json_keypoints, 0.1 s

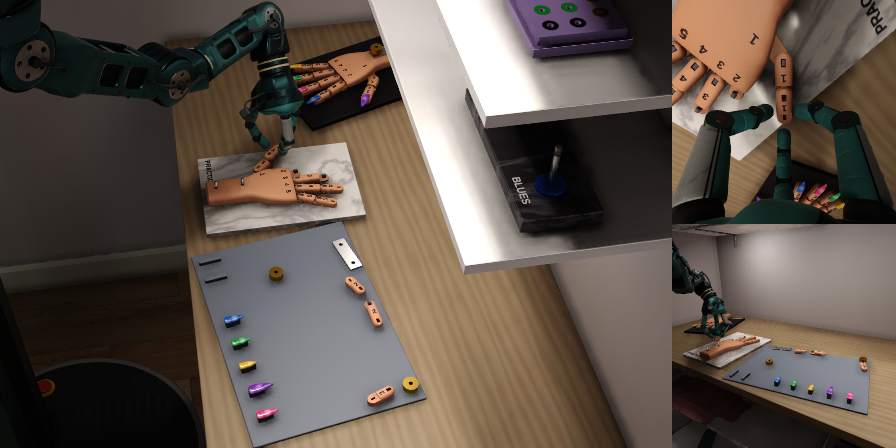R 480 280 49, -3 -5 -100, -26 96 -4, 30, tips 0 -23 152, 20 12 152, -20 12 152. Base. Camera 336 -1238 1389, 12 69 -72, 99 -16 0
{"arm": {"points": [484.0, 286.5, 168.3, 486.5, 255.9, 49.7, 473.3, 304.1, 47.5], "thumb": [0.0, -23.2, 151.8], "index": [20.3, 11.7, 151.9], "middle": [-20.1, 11.6, 152.1]}, "base": [0.0, 0.0, 0.000]}

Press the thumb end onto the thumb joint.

{"arm": {"points": [481.2, 284.9, 178.8, 485.4, 254.2, 60.1, 472.0, 303.0, 57.8], "index": [20.3, 12.1, 151.9], "middle": [-19.9, 11.9, 152.1]}, "base": [0.2, 0.0, 0.000]}
